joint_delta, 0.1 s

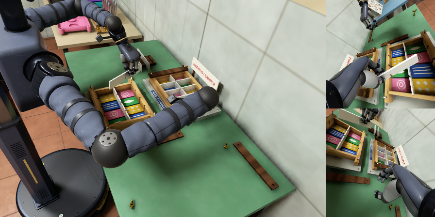R joints 59 87 -52 89 118 -76 -56, 460 -474 172, 0 0 -100, 57 82 0, 30, tips 15 24 124, 24 69 125, 6 69 125, -10 40 66, -21 39 60. L joints 91 21 -86 109 82 -59 18, 428 -89 170, 0 1 -100, -28 96 1, 0, tips 14 -40 125, 23 -54 126, 6 -55 125, -10 -42 56, -22 -42 51. Torso joints 656. Base. Camera -32 -884 801, 48 55 -68, 80 -60 9

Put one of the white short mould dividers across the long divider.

R500500500500501500500499t500500500i500500500m500500500r500500500l499500499 L485428489459517523434500t502484494i499509496m499507496r500501501l500500500 B500500500
